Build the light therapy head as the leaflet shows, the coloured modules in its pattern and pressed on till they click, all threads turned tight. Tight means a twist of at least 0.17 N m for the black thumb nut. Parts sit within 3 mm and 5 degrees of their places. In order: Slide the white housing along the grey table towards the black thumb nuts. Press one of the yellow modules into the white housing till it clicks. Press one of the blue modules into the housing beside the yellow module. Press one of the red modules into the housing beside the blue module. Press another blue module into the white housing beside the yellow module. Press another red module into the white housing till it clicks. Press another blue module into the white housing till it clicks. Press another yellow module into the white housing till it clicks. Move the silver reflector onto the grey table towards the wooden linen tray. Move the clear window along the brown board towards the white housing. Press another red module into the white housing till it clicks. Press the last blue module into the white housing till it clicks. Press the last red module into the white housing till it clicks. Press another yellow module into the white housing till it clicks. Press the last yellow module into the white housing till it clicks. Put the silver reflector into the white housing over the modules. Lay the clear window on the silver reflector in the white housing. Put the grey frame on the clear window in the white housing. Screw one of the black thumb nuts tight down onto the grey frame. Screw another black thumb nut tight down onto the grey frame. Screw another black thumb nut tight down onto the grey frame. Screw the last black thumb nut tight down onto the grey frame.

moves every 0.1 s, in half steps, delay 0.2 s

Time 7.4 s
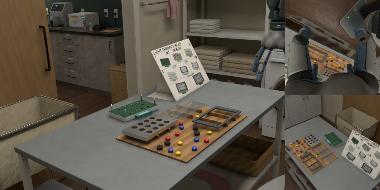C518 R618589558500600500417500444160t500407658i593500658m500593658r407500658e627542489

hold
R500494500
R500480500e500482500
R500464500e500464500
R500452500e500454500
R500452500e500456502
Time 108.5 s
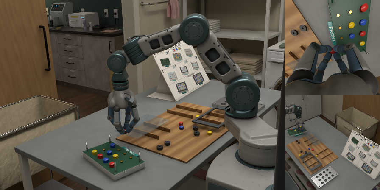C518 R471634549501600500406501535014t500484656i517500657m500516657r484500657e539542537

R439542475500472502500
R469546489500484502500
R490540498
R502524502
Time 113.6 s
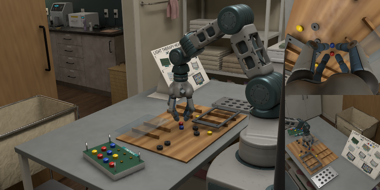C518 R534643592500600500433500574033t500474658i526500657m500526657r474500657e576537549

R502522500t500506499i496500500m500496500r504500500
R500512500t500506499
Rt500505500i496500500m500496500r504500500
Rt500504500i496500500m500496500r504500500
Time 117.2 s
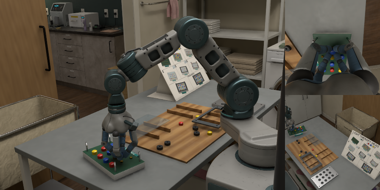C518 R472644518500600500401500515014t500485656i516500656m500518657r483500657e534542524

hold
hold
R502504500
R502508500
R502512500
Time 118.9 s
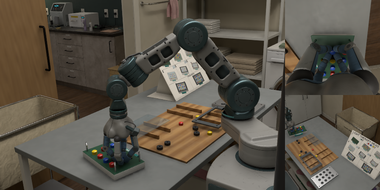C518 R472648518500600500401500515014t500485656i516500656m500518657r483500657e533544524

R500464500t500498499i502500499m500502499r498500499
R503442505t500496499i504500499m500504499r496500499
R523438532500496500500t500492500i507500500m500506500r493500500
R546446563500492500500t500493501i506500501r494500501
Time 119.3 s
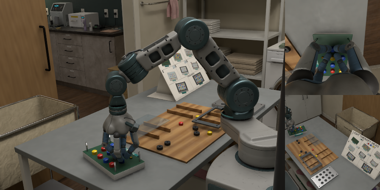C518 R472642518500600500401500515018t500483656i518500656m500520657r481500656e535543524

R566468589500492500500i504500501m500503501
R574488600500492498500t500498501
R576500602500490498500
R575500604500490498500
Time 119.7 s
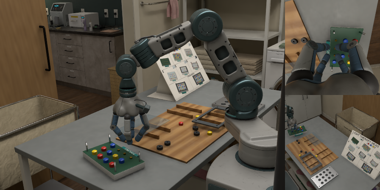C518 R483633532499600500401499510031t500475657i525500657m500525657r475500657e547538529

R576500602500492500500
R576500602500492500500r499500500
R576500602500492498500
R575500604500492498500
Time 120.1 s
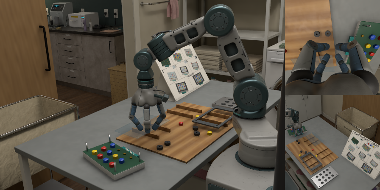C518 R499633554499600500400499503032t500475657i525500657m500526657r475500657e559535535

R575500604500492500500e544508530
R576500602500492500500
R578500601502490498500
R572502600502490498500
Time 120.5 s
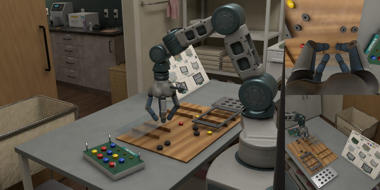C518 R515633576500600499400500497032t500475657i525500657m500526657r474500657e569535541

R566506591500492500500
R558508577500494500500
R539516554502496500500
R522520534
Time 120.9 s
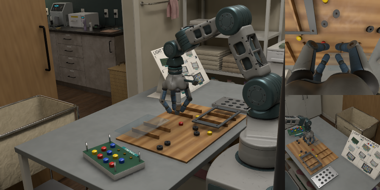C518 R530634596500600499400500490032t500475657i525500657m500526657r474500657e575538549

R509514516
hold
hold
hold
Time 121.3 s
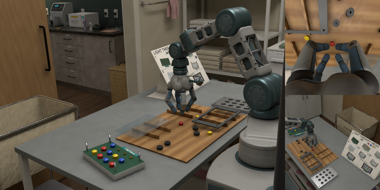C518 R534637602500600500401500489032t500475657i525500657m500526657r474500657e576540553

R500500500
R500516500
R500544500
R500560502
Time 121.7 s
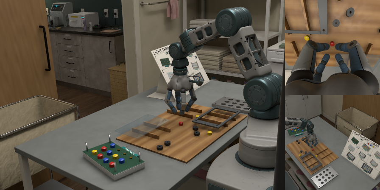C518 R534637602500600500401500489032t500475657i525500657m500526657r474500657e576539553

R500558502
R500544500
R500530498
R500516498t500505500i496500500m500495500r504500500
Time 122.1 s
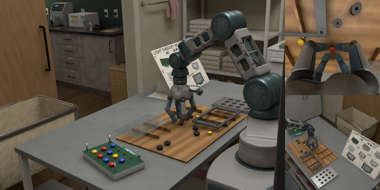C518 R534649602500600500401500489032t500475657i525500657m500526657r474500657e573543556

R500506500
Rt500505500m500495500r504500500
Rt500505500i496500500m500495500r504500500
Rt500505500i496500500m500495500r504500500
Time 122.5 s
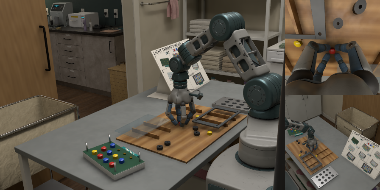C518 R534652602500600500401500489024t500479657i522500657m500522658r477500657e572544558

Rt500505500i496500500m500495500r504500500
Rt500500499i496500501m500499500r505500501
Rt500499499i501500500m500500499r505500500
Rt500504498i497500498m500494497r503500498
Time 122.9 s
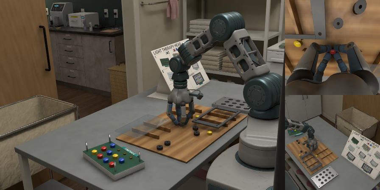C518 R534652602500600500401500489017t500483658i519500657m500519658r481500657e572544558

Rt500510496i488500493m500485493r511500493
Rt500513495i483500491m500481491r515500491
Ri484500492
R500486500e509498493
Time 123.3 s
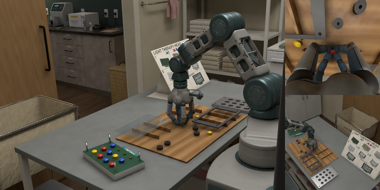C518 R534652602500600500401500489015t500484657i518500657m500517658r483500657e572544558

R500460498500504500500m500482491e517490485
R487438482500508500500
R464430449500508500500t500512494m500481490r515500492
R445440421500508500500t500513493i482500491m500479489r517500491
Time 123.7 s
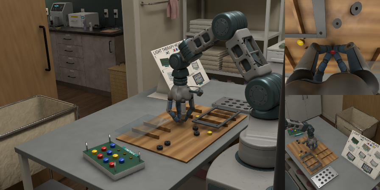C518 R534646602500600500400500491014t500484657i517500657m500517658r484500657e573543556

R435456408500508500500t500515492i480500489m500477487r519500489
R432474401498508498500i479500488m500476486r520500488
R428486398498508498500t500515492r520500489
R429494396498506500500
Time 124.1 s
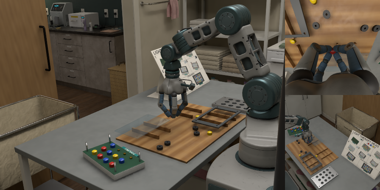C518 R523635586499600501400500497014t500485657i517500657m500517658r484500657e573537546

R431498397498506502500r519500489
R430500399498508500500
R428500398500508500500e460506475
R429500396500508500500
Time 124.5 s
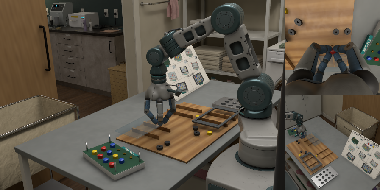C518 R508634564500600500400500503014t500485657i517500657m500517658r484500656e567535539

R431500397498508502500
R429502396498506502500
R428502398500506500500
R438512410500508500500
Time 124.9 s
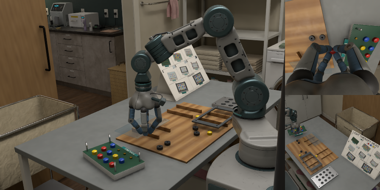C518 R493634542500600500400500509014t500485657i517500657m500517658r484500656e558536533

R453532431500508502500
R471544458498506502500
R489544484t500516491i480501489m499475486r518501490
R498534498
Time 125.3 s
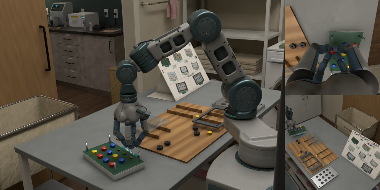C518 R481638525500600500401500514014t500485657i517500657m500517658r484500656e545538527

R502516502
hold
hold
hold
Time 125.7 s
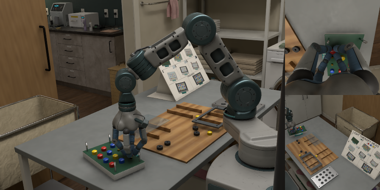C518 R480644524500600500401500515013t500485657i517500657m500517658r484500657e541540527

R502506502
R502510502
R502512502
R500512500
R500514500i480501489m499475485r518501490
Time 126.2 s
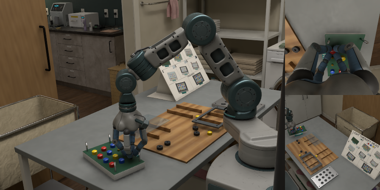C518 R480645524500600500401500515013t500485657i517500657m500517658r484500657e541540527

R500518500i480501489m499475485r518501491
R500524500
R500526500i480501489m499475485r517501491
R500522500i480501489m499475485r518501490
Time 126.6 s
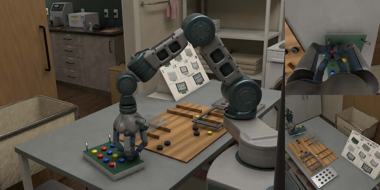C518 R480647524500600500401500515013t500485657i517500657m500517657r484500657e540541527

Rt500515492i479500488m500477487r520500488
R500520500500500498500
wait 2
R500510500t500508497i489500495m500488495r511500495
R500500500t500501500i501500500m500501500r500500501
R500494500t500498500i502500500m500502500r498500500
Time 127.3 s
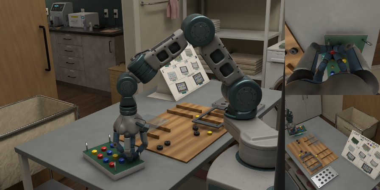C518 R480648524499600500401499515013t500484657i517500657m500517657r484500656e540541527

R500488500t500496499i504500499m500504499r496500499
R500466500t500494499i505500499m500505499r494500499
R500444500t500494500i504500500r495500500
R500440500i503500501
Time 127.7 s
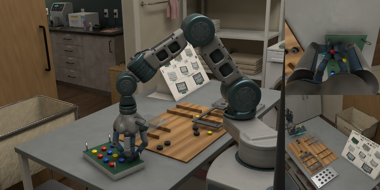C518 R480646524500600500401500515019t500482657i519500657m500520658r482500657e540541527

R500454500
R500476500r499500501
R500492500
hold
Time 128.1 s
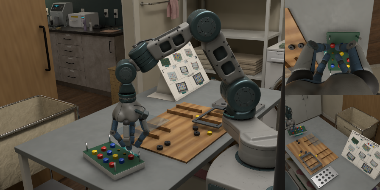C518 R480635524499600500401500515029t500476657i523500657m500524657r477500657e545537527

hold
Rt500496502i506500502m500503502r495500502
Rt500480506i522500506m500520506r478500505
Rt500460506i567500500m500545506r433500500
Rt500449501i587500484m500558500r413500484
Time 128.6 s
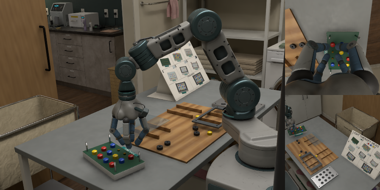C518 R481634524500600500401500515034t500473658i527500658m500526658r473500659e545537527

Rt500452495i566500482m500549495r434500482
Rt500470494m500531494
Ri514500490m500514496r486500490
Ri512500490r488500490
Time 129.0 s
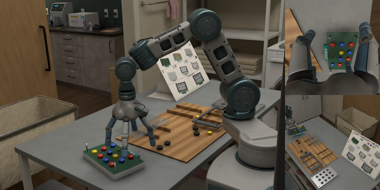C518 R481634524500600500401500515151t500414660i609500649m500584661r391500650e545537527

hold
R513500508500508500500t500511499i506500495m500489499r494500495
R538500525500522500500t500511500
R569498545500534500500t500511499m500490499e564490517
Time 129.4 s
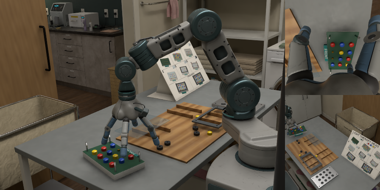C518 R481634524500600500401500515160t500408658i622500639m500593658r378500639e545537527

R597498561500536500500t500511500m500490500
R612500570500536500500t500511500m500488500
R616500571500536500500t500512500m500488500
R617500573500536498500t500511500m500489500
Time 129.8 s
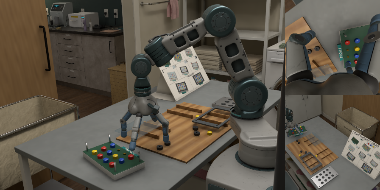C518 R497634535499600500407499538135t500424658i624500638m500578658r376500638e557535530

R617500573498538498500t500511500m500489500
R615500573498538498500t500512500m500489500
R615500573500536498500t500512500m500489500
R618500571500536498500t500512500m500488500
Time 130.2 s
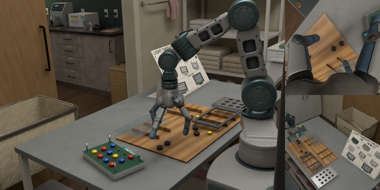C518 R521634550499600500421500562107t500439658i624500638m500564658r376500638e578531532

R616500571500536498500t500512500m500488500
R608500567500536498500t500512500m500488500
R595502559500536498500t500513500m500488500
R575508546500528498500t500513500m500487500
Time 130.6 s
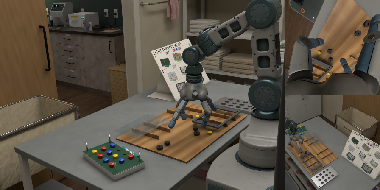C518 R546634565499600500440500580077t500454658i624500638m500550658r376500638e593530530

R551516533500514498500t500513500m500487500
R527516519t500506500m500487500
R511508508t500503500
R502502500502500500500t500506498i498500502m500493497r501500501
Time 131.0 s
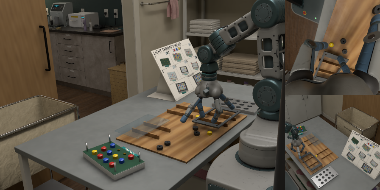C518 R560637574500600499454501589046t500471658i624500638m500535658r376500638e599530529

Rt500503500i500500501m500496500r500500501
Rt500505498i499500501m500492497r501500501
R500504500t500499501i501500499m500501501r499500500
R500528500m500500501
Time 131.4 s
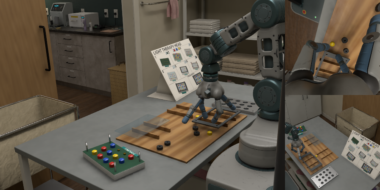C518 R561637574500600500454500589033t500475657i623500639m500527657r376500638e599530529

R500552500t500498501
R500560502e478514533
R500552500
R502536498
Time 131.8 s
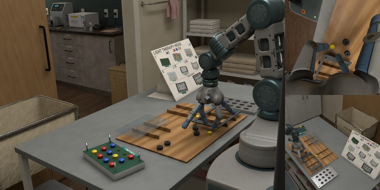C518 R561645574500600500454500589033t500474658i624500638m500526658r376500638e596531532

R498524500t500505500m500495500
R500512500
Rt500505500m500495500
Rt500505500m500494500
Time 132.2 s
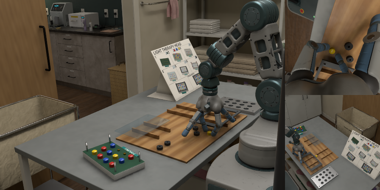C518 R561652574500600500454500589028t500477658i624500638m500524658r376500638e593533537

Rt500505500m500495500
Rt500505500m500494500
Rt500503499m500496498
Rt500508495i496500504m500487493r503500502
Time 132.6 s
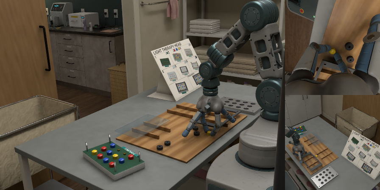C518 R561652574500600500454500589017t500482658i624500638m500518658r376500638e593533537

Rt500513492i493500506m500479487r506500505
Rt500514492m500477487r507500506
R498496500500496500500i493500505r507500505
R498472500500474500500i493500505m500478487r507500505
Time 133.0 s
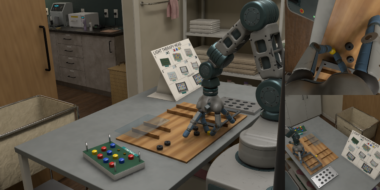C518 R561652574500600500454500589014t500484657i620500642m500517657r380500641e593533537

R490446496500448500500i493500505r507500505
R460432485500436500500i493500505r507500505
R422434472500434500500i493500505r507500505
R395450463500434498500i493500504r507500504
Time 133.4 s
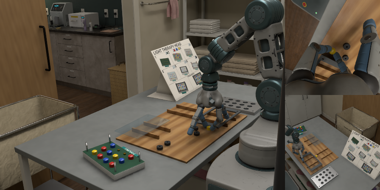C518 R559644574499600500434500575014t500484657i612500648m500517657r388500647e595532534

R384466457500432498500i493500504r507500504
R380480455498432500500i494500503r508500504
R378490455498434500500i494500503r507500504
R378498455500434500500
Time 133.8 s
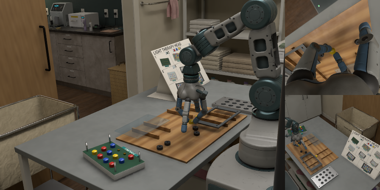C518 R537635566500600500406500534014t500484657i604500653m500517657r396500653e590531532

R378500455500434500500
R380500455500434502500
R380500455500434502500
R380500455500434502500
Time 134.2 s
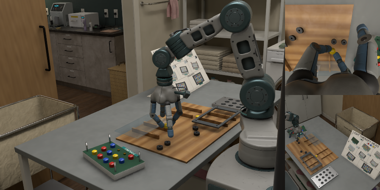C518 R512634556501600500401501486014t500484657i599500655m500517657r402500656e573533535

R380500455500434502500i498500501r501500500e409528496
R382502457502436502500e408534492
R386506458502436502500
R405522465500434502500
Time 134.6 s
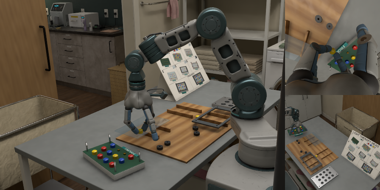C518 R487634547501600499419500441014t500484657i598500656m500517657r403500656e553537535

R431540474500438502500
R468546488502462502500
R490542496502486502500
R502526500
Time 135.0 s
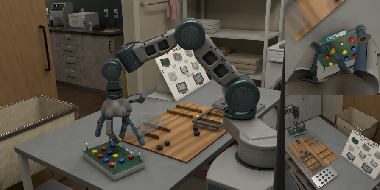C518 R469640540501600500453500412014t500484657i597500656m500517657r403500656e535545533

hold
hold
hold
R500504502
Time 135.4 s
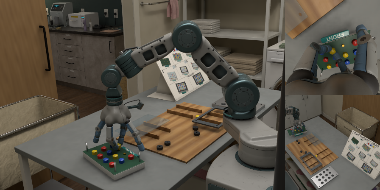C518 R468644540500600500455500411014t500484657i597500656m500517657r403500656e532547533

R501508504
R502512502
R502512502
R500514500
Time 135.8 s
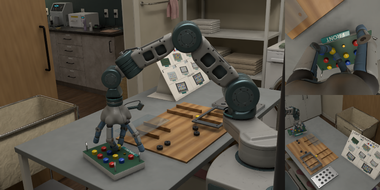C518 R468645540500600500455500411014t500484657i597500656m500517657r403500656e532547533

R500516500
R500520500
R500524500
R502522500
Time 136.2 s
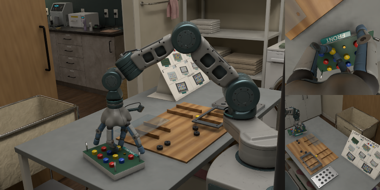C518 R468647540499600500455500411014t500484656i597500656m500516657r403500656e532548533

hold
hold
R502508500t500507497m500489495
R502500500t500499500m500499500
R502498500t500498500m500502500
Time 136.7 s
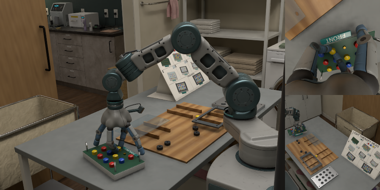C518 R468648540499600500455500411014t500484656i597500656m500516656r403500656e531548533

R502496500t500496500m500504500
R500482500t500496500m500504499
R500470500t500497500
R500476500t500498500i509500495m500502500r491500495
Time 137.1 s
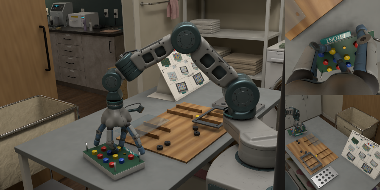C518 R468647540500600500455500411019t500481656i597500656m500519657r403500656e532548533

R500490500t500498501i517500490m500502501r485500492
Ri518500489m500502501r485500491
Rt500503501i519500486m500497501r480500486
Rt500505500i513500490
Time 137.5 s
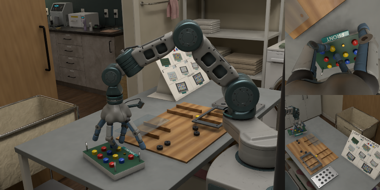C518 R469643540500600500455500411026t500477657i605500652m500522657r396500652e533546533

Rt500505500m500495500
Rt500505500m500495500
Rt500505500m500495500
Rt500505500m500495500
